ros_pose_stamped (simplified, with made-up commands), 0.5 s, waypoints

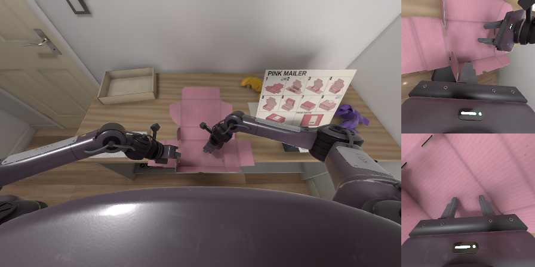R 437 -42 861, 15 24 -96, 84 -55 0, 52. L 344 101 971, 20 -47 -86, -18 -88 43, 0. Base. Head 0 60. Camera 119 -1 1553, 50 0 -87, 0 -100 0
right_pose: {position: {x: 0.4372, y: -0.0415, z: 0.8606}, orientation: {x: -0.870, y: -0.471, z: -0.126, w: 0.068}}
right_gripper: {position: 0.0522}
left_pose: {position: {x: 0.3440, y: 0.1013, z: 0.9713}, orientation: {x: 0.962, y: -0.066, z: 0.122, w: 0.234}}
left_gripper: {position: 0.0000}
base: {forward: 0.0000, left: 0.0000, turn_left: 0.000}
head: {pan: 0.001, tilt: 1.047}

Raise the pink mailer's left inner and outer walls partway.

right_pose: {position: {x: 0.4346, y: -0.0428, z: 0.8482}, orientation: {x: -0.869, y: -0.475, z: -0.122, w: 0.067}}
right_gripper: {position: 0.0523}
left_pose: {position: {x: 0.3120, y: 0.1938, z: 0.9273}, orientation: {x: 0.935, y: -0.028, z: 0.205, w: 0.287}}
left_gripper: {position: 0.0003}
base: {forward: -0.0001, left: -0.0001, turn_left: 0.000}
